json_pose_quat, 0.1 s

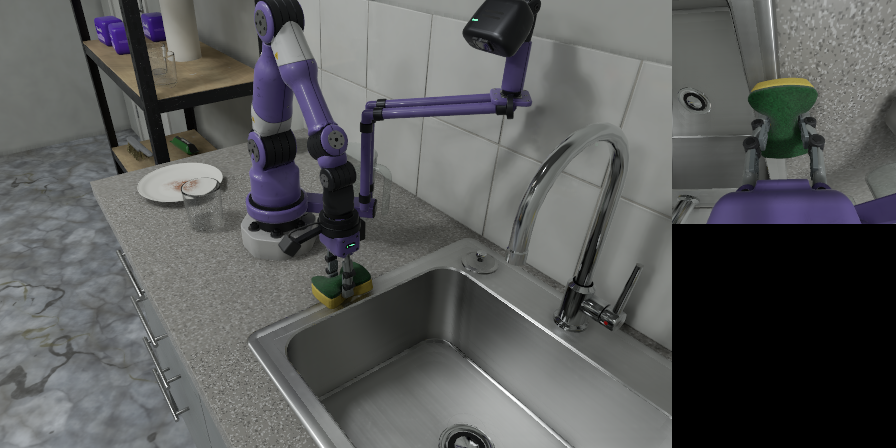R 142 153 933, 0 1 -100, -71 -71 0, 33. Camera 810 286 1491, -82 -17 -54, -20 98 -1
{"arm": {"position": [0.142, 0.153, 0.933], "rotation": [0.004, -0.924, 0.382, 0.004], "gripper": 0.033}}

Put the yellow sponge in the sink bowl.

{"arm": {"position": [0.151, 0.142, 0.930], "rotation": [0.000, -0.924, 0.382, 0.001], "gripper": 0.040}}
